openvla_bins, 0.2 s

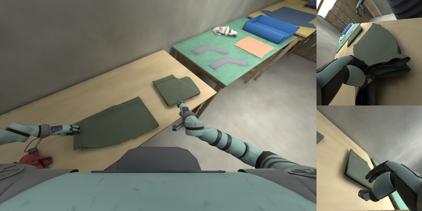R 128 27 633, -3 17 99, -7 -98 17, 30, tips 12 18 105, 18 61 105, 4 60 105. L -476 161 601, 3 50 87, -84 48 -25, 2, tips 14 -44 101, 18 -58 105, 4 -57 104. Base. Head 0 56. Camera 656, 0 -52 -85

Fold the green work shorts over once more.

128 128 128 128 128 128 94 128 128 128 128 128 128 128 128 128 137 115 118 126 126 129 0 128 128 128 128 128 128 128 128 128 128 128 128 128 128
